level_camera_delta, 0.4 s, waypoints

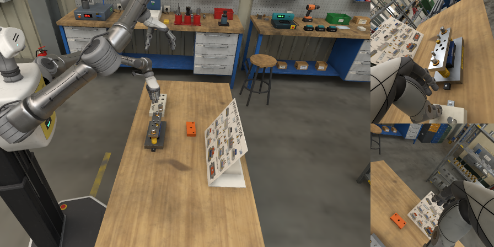R -107 458 1139, 0 100 0, 97 0 24, 104, tips 9 -10 133, 25 112 135, 7 113 135, -11 113 131. L -180 899 1348, 2 100 0, -56 1 83, 28, tips 15 -28 134, 26 -73 136, 6 -72 135, -11 -44 71. Base. Camera 1031, 2 63 78, 100 -3 0

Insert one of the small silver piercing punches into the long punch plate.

R501500500500500500500t500500500 L493534530501511501500t500499500m500500500r500500500 B500500500
